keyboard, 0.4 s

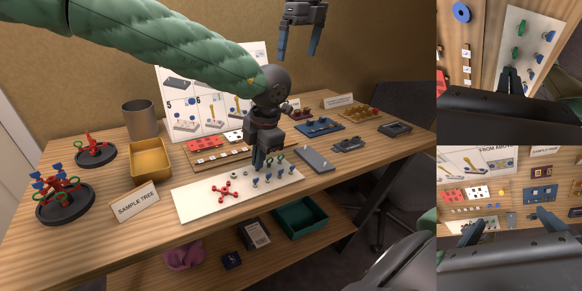R 225 124 623, 0 100 0, 88 0 48, 110. L 105 354 412, 0 100 0, 41 0 -91, 5. Camera 391, 0 58 81, 100 0 0

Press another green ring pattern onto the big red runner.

L> d1 r22 x5
